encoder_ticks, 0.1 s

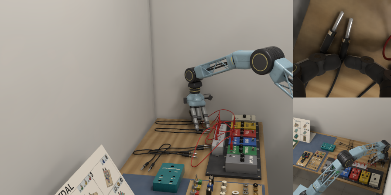R joints 27 52 0 58 1 70 -153, 830 -390 9, -1 2 -100, -57 82 3, 5, tips 0 -15 159, 30 119 162, 0 13 161, -30 119 162. Torso joints 320. Base. Camera 241 1500 722, 41 -87 -27, -91 -41 -5
2356,2645,2046,2712,2061,2848,311,5,0,-15,159,30,119,162,0,13,161,-30,119,162,320,0,0,2048

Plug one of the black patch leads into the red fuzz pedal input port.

2356,2646,2046,2712,2061,2847,311,0,0,-8,154,30,111,168,0,1,155,-30,111,168,320,0,0,2048
